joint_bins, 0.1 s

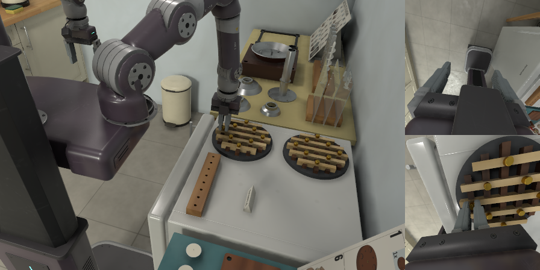R joints 27 63 -5 111 1 12 151, 402 -361 52, 0 1 -100, 1 -100 -1, 12. L joints -7 11 28 110 0 32 7, 387 147 231, 0 0 -100, 0 -100 0, 94. Torso joints 835. Base. Camera -475 -504 704, 76 19 -62, 27 -96 3

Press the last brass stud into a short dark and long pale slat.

128 131 128 125 128 127 128 0 128 128 128 128 128 128 128 255 128 128 128 128
